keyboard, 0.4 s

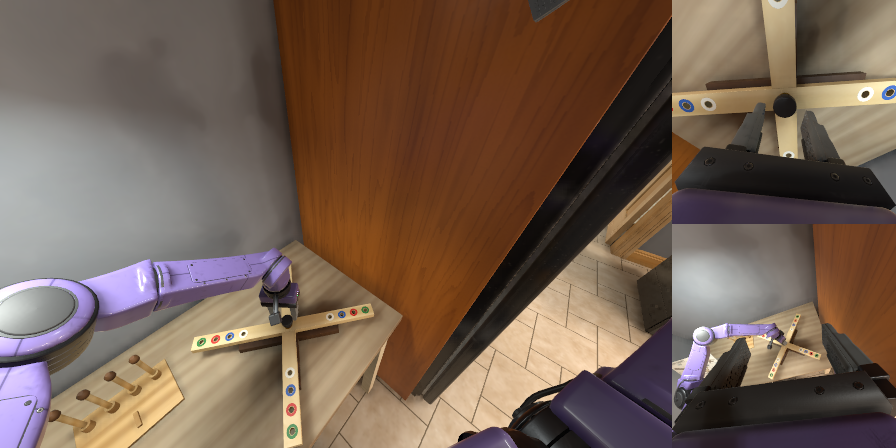R 171 -43 278, -61 61 50, 72 15 68, 94. L -150 623 349, 0 100 0, -100 0 5, 48. Base. Camera 1565, 0 63 78, 100 0 0

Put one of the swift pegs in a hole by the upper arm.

L> r2 q46
